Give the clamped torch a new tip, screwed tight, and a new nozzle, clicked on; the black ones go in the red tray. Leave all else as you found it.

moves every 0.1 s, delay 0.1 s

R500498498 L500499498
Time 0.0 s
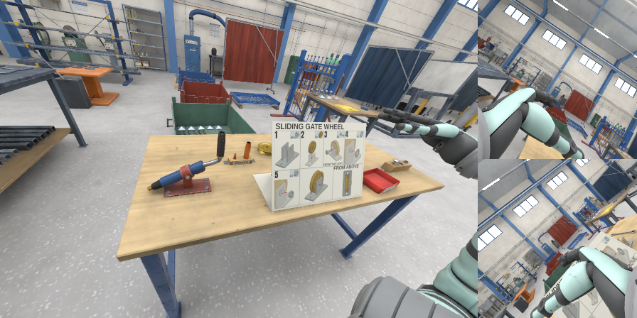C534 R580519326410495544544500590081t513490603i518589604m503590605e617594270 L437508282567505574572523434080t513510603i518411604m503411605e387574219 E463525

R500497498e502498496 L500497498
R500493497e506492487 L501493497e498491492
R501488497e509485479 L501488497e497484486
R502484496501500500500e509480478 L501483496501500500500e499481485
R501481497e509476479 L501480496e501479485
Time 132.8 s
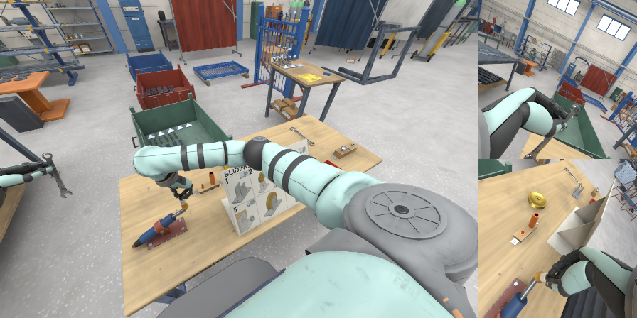C546 R447626324467593482583537542004t515533604i520548605m505549604e515577328 L381576314550531581585499448000t512466604i520456605m505457606e384597201 E471546

R502499501501484501500 Lt506472485i496516492
hold
hold
R502499500t497507497m500498499 Lt505472485i496517491m499518488
R502499500500501500500t499502499i500499500m500499500
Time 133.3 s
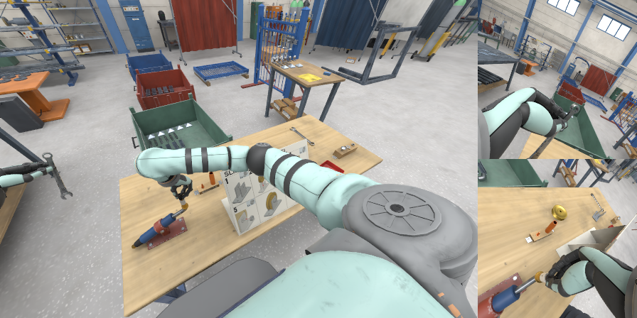C546 R447626325473593474567538564004t515532604i520548605m505549604e517581327 L381576314550531581585499448000t513466604i519456605m505458605e383597201 E471546

Rt500499500i500501500m500501500
R502499500501503500500t500499500i500502500m500502500 Lt505471484i495514492
R502499499501510500500t500499500i500503500m500503500
R502498498500520500500t500498500i500504500m500503500
R503498498500533500500t500494500i500507501m500505501 Li495513494
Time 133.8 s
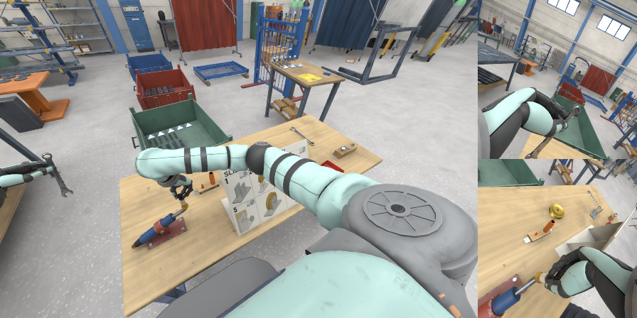C546 R447626325471593476572537558008t515530604i520549604m505551604e516580327 L381576314550531581585499448000t513467604i522457605m505458605e383597201 E471546

R503499498500542500500t499493500i500508501e493488502
R502499498500546500500t498495500i500505501m500503501 Li496515492
R502498497500547500500t498497500i500502500 Lt503472485i499520489m499515490
R501498498500547500500m500501500 Lt499473485i499521488m499511492
R501499498500548500500m500501500 Lt496473485i496519490m499509494
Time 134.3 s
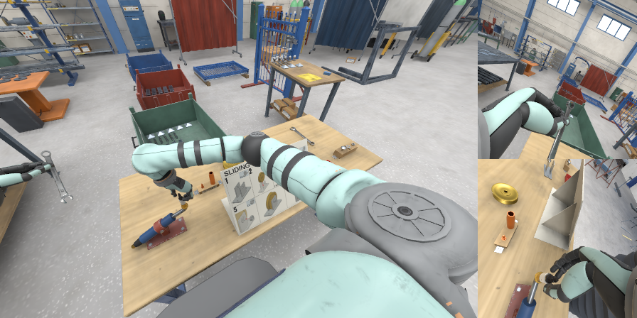C546 R447625324463593504592537490021t513523604i520557605m505556605e513572329 L381575314550531581585499448000t519466604i519455605m504463602e383596201 E471546

R501498497500548500500 Lt494472485i495517491
R500498498500547500500
R500499498500547500500 Lt494471484i495516492
R500499498499547500500
R500498500495547499500
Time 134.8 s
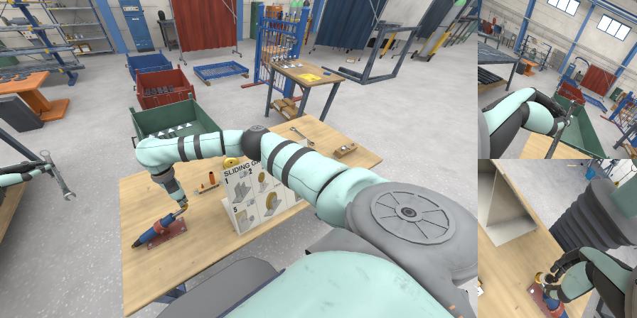C546 R447625324481593532548537420022t513522604i520557605m505556605e513569330 L381575314550531581585499448000t519467604i521456605m505462603e383596201 E471546

R500498501489547499500 Lt493471484i496518491m499509493
R501498501487547501500
R502498502487547503500
R502499502488546506500
R503499501489547508500 Lt492472484i496518491m499509494
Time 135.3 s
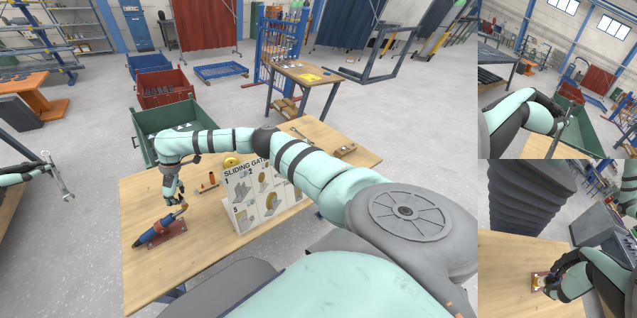C546 R447625324508598518463520409022t513522604i520557605m505556605e522571333 L381575314550531581585499448000t518466604i520455605m504462603e383596201 E471546

R504499501491547509500
R504499500493547511500e543516501
R504500499495547513500e541518497
R504499499497545513500e534521493 Lt491472484
R503499498498536511500
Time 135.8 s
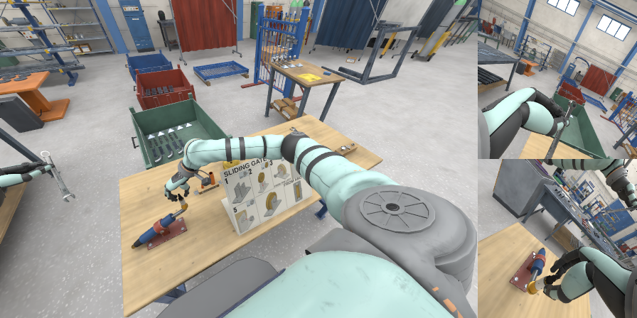C546 R448626325495600499404495474022t513522604i520557605m505556605e544579335 L381575314550531581585499447000t518466604i519455605m505461603e383597201 E471546

R502498498500526508500
R501498498500514505500
R500499499500505502500 Lt490472484m499509495
R501499500
hold
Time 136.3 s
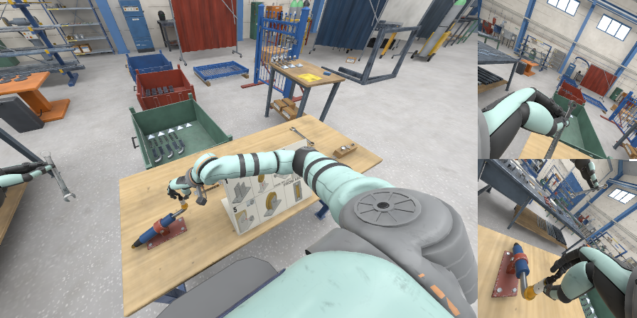C546 R448626324483598502403483515022t513522604i520557605m505556605e551588331 L381576314550531581585499448000t516466604i519455605m505461604e383597201 E471546

Rt500502500i500498500m500498500 Lt491472484i496518491m500512493
Rt500504500i500496500m500496500 Lt495474485m500516489
R502499500 Lt512476486i497511494m499518488
R501499500t500503500i500496500m500496500 Lt513479488i500501500
Rt500503500i500496500m500496500 Li501499502
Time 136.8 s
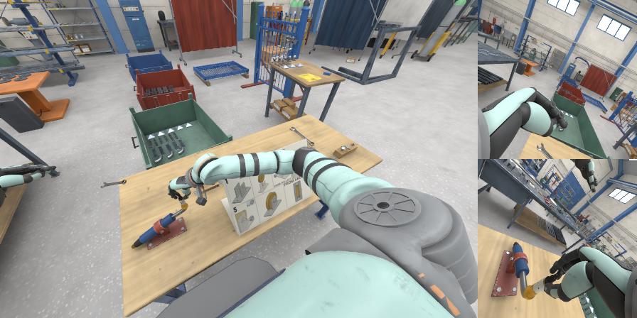C546 R448626324483599502403483515016t513525604i520554605m505553605e551588331 L381575314550531581585499448000t504457599i515472597m505455607e383597201 E471546

Rt500503500i500496500m500496500 Li500500501
Rt500503500i500496500m500496500 Li499502499
Rt500503500i500495500m500501500 Li499503498
Rt500503500i500498500m500501500 Lt509482489i500501499m497519488
Rt500503500i500501500 Lt508489494i501497502m497515492
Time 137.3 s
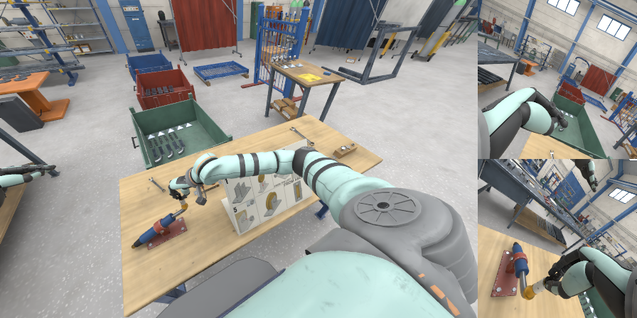C546 R448626325483599502403483515007t513529604i520549606m505549605e551588331 L381576314550531581585499448000t507456600i516471599m507454607e383597201 E471546

Rt500504500 Lt507496498i502493503m498511494
Rt500502499i499496499m500498499 Lt506504501i503491504m498507497
Rt500505498i499493498m500496498 Lt505507502i503491504m498504499
Rt500506498
Rm500496499
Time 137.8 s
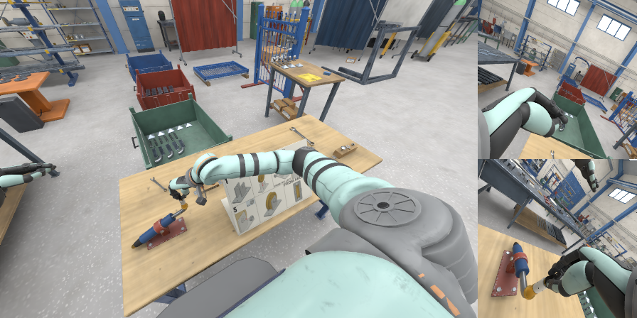C546 R448626325483599502403483515005t513532604i520548606m505550605e551588331 L381575314550531581585499448000t509460601i519463603m506455607e383597201 E471546

Lt503503501m499503498
hold
Rt500506498
hold
Lt503501500m500502499
Rt500507497
Ri498494498 Lm500503499
hold
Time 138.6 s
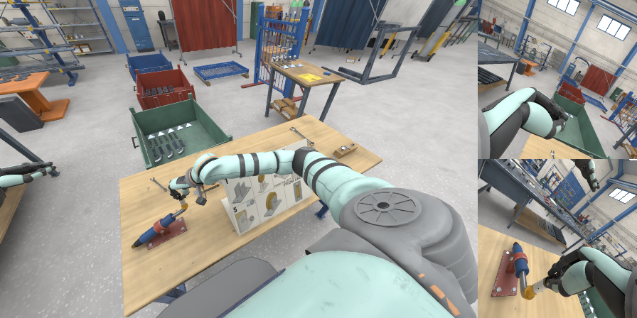C546 R448626325483599502403483515004t513532604i521548605m505549605e551588331 L381576314550531581585499448000t512464601i520459604m505457606e383597201 E471546

Rm500496498 Lt502500501
Lt501505502i500499500m501500500
hold
Lt502503501
Lt501501501
hold
Rt501508497
Rt501509497 Lt500499500m500501499
Lt500498501i500500501
hold
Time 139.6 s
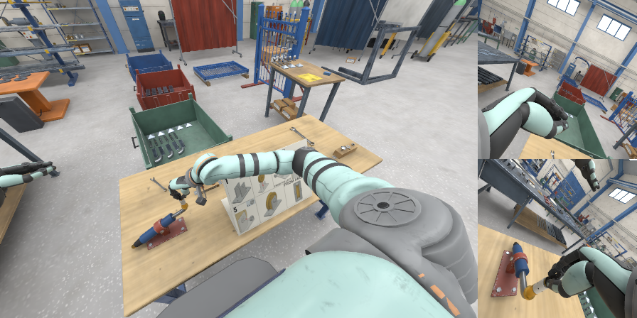C546 R448626324483599502403483515003t513532604i520547605m506549605e551588331 L381576314550531581585499448000t513468604i520458605m506458606e383597201 E471546

Lt500497501i500499500
Lt500497500
Lt501487495i498507497m499506496
Lm499506497
Lt501494497i500502499m499503498
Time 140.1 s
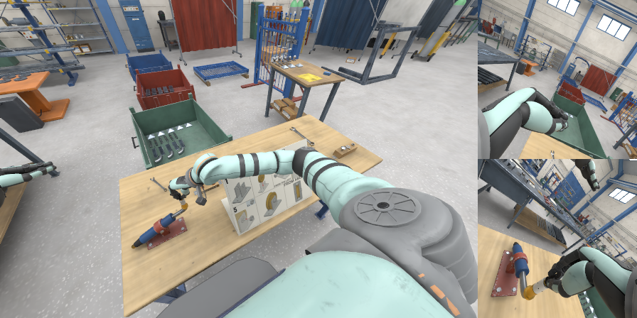C546 R448626324483599502403483515003t513532604i520547605m506549605e551588331 L381576314550531581585499448000t513466605i519460605m506459605e383597201 E471546

Lt501497499i500499500m499501500
hold
Lt500496499i500499500
hold
hold
hold
hold
Li501499500
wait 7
R502498500500494500500
R502498500500487500500
R502499500500481500500
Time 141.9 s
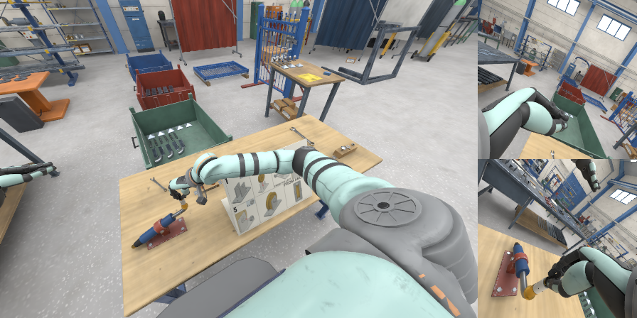C546 R448626325483599502402483511003t513532604i520548605m506549605e551587332 L381576314550531581585499448000t512466604i520461604m505459605e383597201 E471546

R502498501500475500500
R502498501500472500500
R501498502500471500500e487493503 Li500499500
R501497501500470500500t500508498m499495498
R501496501500469501500
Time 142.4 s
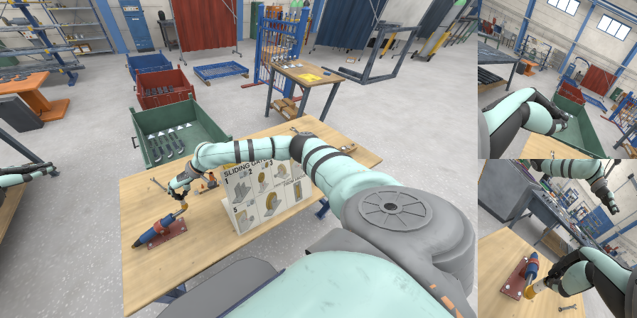C546 R448626325485599494407484466003t514533603i520548606m506549605e548578336 L381576314550531581585499448000t512466604i520461605m505459605e383597201 E471546

R500495501500469501500
R500494501500471500500
R500493500500474500500i499492497
R500492500500476500500t499509497
R501493499500479500500
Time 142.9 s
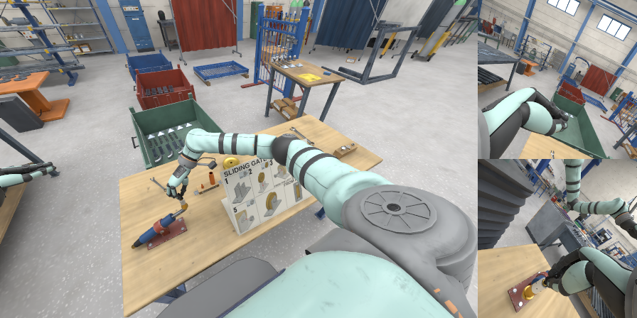C546 R447624325489598486440482422002t513533604i520547605m505548604e534578334 L381575314550531581585499448000t512466604i520461605m505459605e383597201 E471546

R500492499500484500500
R501489500500492500500t503509496i498494498m500496498
R502487499
R502491500501500499500
R502496500
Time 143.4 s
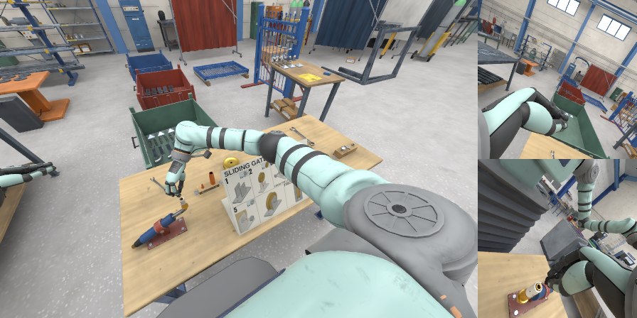C546 R447620325493598483460482410001t512533604i520546605m505548604e526575333 L381576314550531581585499448000t512466604i520461605m505459605e383597201 E471546

R502498499500500500500
hold
R501499499
Re498509496
Re497519492
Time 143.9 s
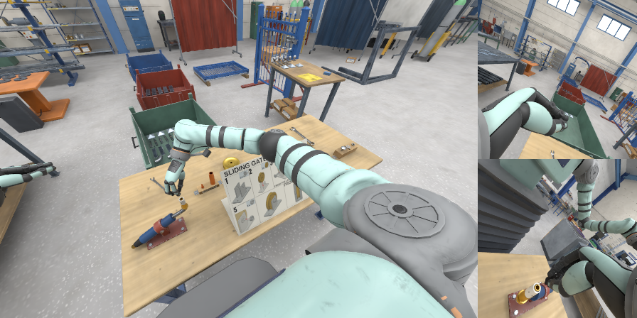C546 R447619325493598484460483410001t512533603i520546605m505548604e526574334 L381576314550531581585499448000t512466604i520461605m505459605e383597201 E471546

Re495523489
Re494522487
R502492500e496513491
R503480500500501500500
R507475500499504501500
